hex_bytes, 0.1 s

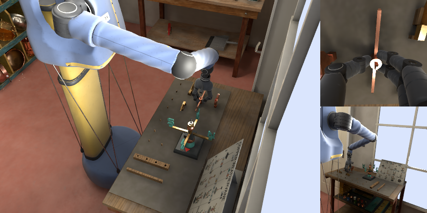R 226 1372 1390, -5 100 3, -92 -6 39, 8, tips 0 -15 176, 15 15 178, -15 15 178. Base. Camera 1413, -2 72 70, 100 3 0

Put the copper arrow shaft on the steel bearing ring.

800800800800800800FFF800800800800800800800800800800800800
